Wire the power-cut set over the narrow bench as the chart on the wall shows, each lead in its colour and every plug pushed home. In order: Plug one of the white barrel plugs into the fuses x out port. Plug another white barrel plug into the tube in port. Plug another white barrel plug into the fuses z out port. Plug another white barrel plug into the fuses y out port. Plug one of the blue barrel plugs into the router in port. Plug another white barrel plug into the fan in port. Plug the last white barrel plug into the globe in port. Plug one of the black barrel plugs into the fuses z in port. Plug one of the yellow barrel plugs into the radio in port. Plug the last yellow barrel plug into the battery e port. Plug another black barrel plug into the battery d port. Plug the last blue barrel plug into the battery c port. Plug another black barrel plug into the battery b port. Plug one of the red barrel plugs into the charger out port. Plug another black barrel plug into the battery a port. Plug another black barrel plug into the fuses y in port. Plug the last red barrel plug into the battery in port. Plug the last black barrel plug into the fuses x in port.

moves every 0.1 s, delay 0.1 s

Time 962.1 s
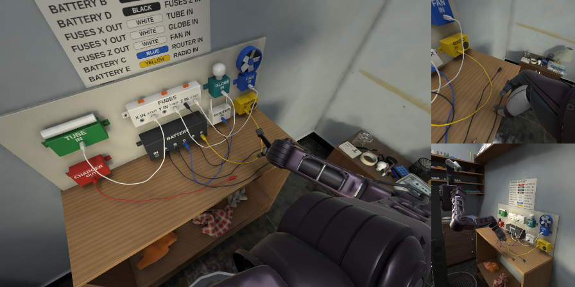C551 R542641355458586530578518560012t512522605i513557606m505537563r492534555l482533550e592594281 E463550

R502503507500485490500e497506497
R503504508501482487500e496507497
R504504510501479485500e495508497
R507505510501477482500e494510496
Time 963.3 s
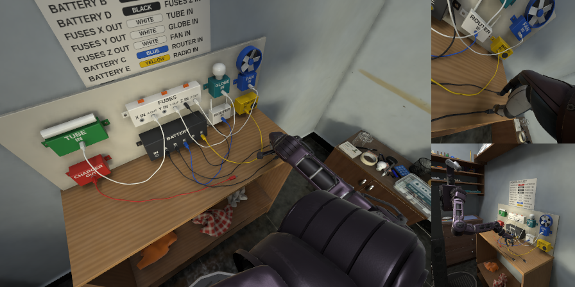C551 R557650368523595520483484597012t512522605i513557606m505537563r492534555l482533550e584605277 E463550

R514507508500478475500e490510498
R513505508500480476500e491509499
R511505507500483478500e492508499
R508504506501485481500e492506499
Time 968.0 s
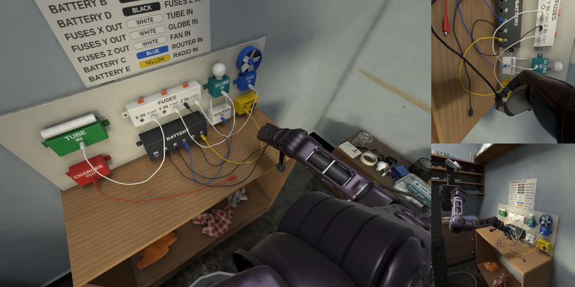C551 R541632363535574557411507545001t513529604i514548605m506537554r492536548l482535543e592594280 E463550

R442483480498475497500
R442483480499474497500i501488496
R442483479499474496500
R442483479498474496500
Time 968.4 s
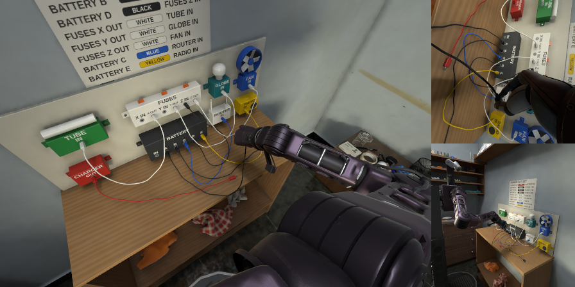C551 R521626356520573565402512516001t513529604i513549606m506538553r492536547l482535543e592586292 E463550

R441483479498474497500
R441483481498475497500e477494537
R441484484498476497500e469510532
R440485492498477498500e459520529
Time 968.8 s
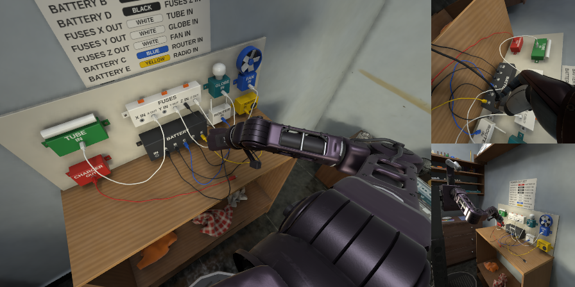C551 R495619347499575566404518479001t513529604i513549606m506538553r492536547l482535543e582584306 E463550

R439488502499478498500e451522529
R441491516499479498500e446518529
R447495529499481498500e446511527
R457498536499484499500
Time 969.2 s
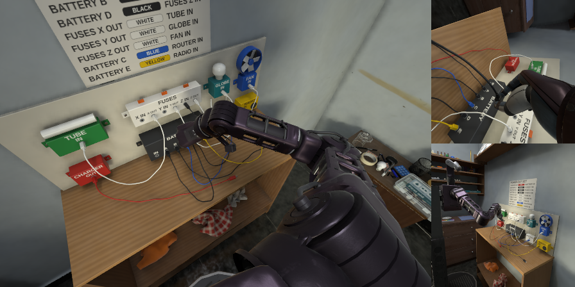C551 R473617354484576563414520454001t513529604i513549606m506538553r492536547l482535543e562592317 E463550

R467501537499488499500
R476502533500492499500
R481502527
R488501517501498500500
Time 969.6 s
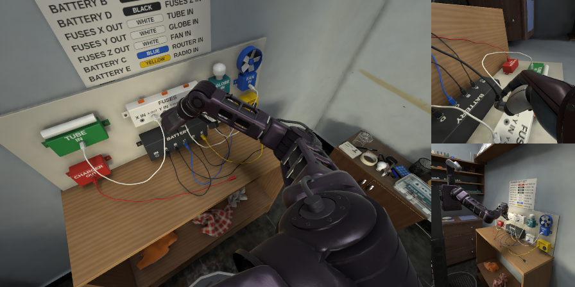C551 R464618365479577561419521445001t513529604i513549606m506538553r492536547l482535543e547591322 E463550

R494500508
Rt502510497i502489496
Rt501506498i501492497
Rt501505499i501494498m500499502r500500501l501499501
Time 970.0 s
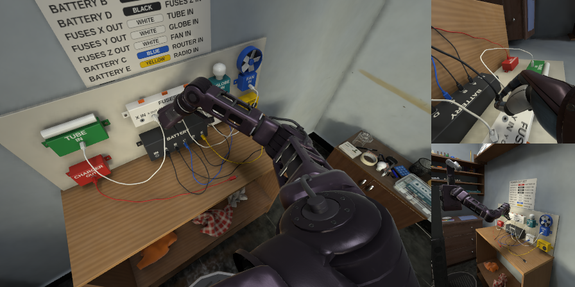C551 R462618367478576561420521445002t513529604i513549606m506538553r492536547l482535543e544591323 E463550

Rr500499501
Rm500499502r500499502
Rm500500502l500500501
R501499499
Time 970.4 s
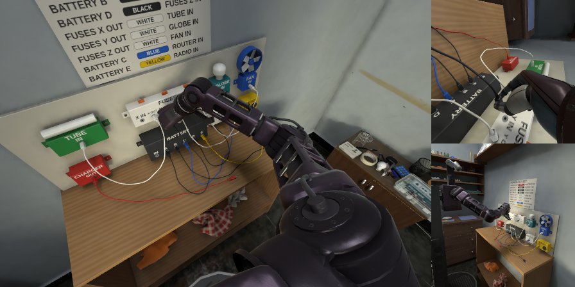C551 R462618367478576561419521445002t513528605i513549606m506537555r492535549l482535544e544591323 E463550

hold
hold
hold
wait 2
R494498507499502500500
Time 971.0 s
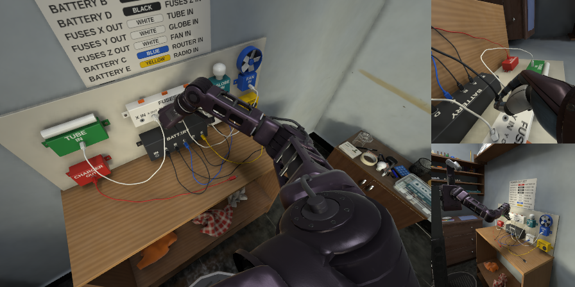C551 R463618367479576561419521445002t513528605i513549606m506537556r492535550l482535545e545591323 E463550

R489498515499503500500
R487498518
R489498515500502500500t501507498
R492498510
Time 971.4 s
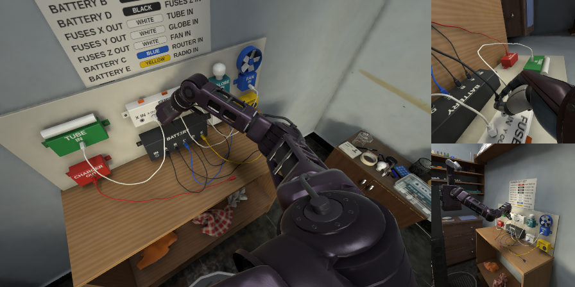C551 R459618373480577560418521447002t513528605i513549606m506537556r492535550l482535545e538590325 E463550

R494498507
R496499505
R496499505
hold
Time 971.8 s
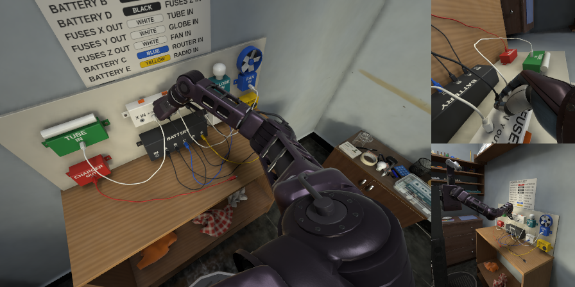C551 R456617377481577560417521448002t514529605i513549606m506537556r492535550l482535545e534589325 E463550

hold
Rt499507498i501493498
Rt499508497i501491497m500500499
Rt499510497i501490497m500500498r500501499l500500499
